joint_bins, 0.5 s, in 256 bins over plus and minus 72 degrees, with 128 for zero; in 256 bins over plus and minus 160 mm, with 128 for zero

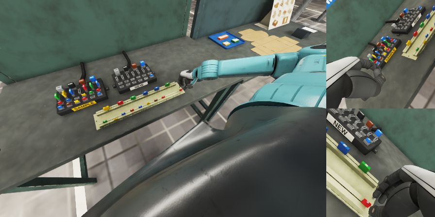R joints -28 84 6 123 30 -45 66, 408 -420 52, 7 -1 -100, 98 -16 7, 15, tips 15 32 124, 24 62 125, 6 61 125. L joints 78 93 -61 139 84 -63 25, 365 302 238, 0 0 -100, -91 42 0, 0, tips 33 -78 95, 29 -110 121, 6 -40 64. Torso joints 346. Base. Camera 110 -42 529, 43 -33 -84, -61 -80 0

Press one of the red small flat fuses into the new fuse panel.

153 121 103 128 125 123 125 30 128 131 128 128 126 128 128 126 128 128 128 128 128 128 128 128 0 128 128 128 128 128 128 128 128 128 127 128 128 128
